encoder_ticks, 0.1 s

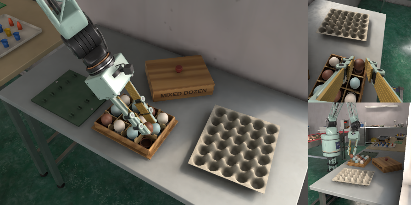R joints 31 45 115 -100 26 -34, 652 -550 118, 9 -56 -82, -99 -15 -1, 39. Torso joints 230. Base. Camera 128 -903 876, 59 36 -72, 53 -85 1
2404,2563,3361,905,2344,1664,39,230,0,0,2048

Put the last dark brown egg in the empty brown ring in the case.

2403,2566,3358,932,2342,1640,34,230,0,0,2048
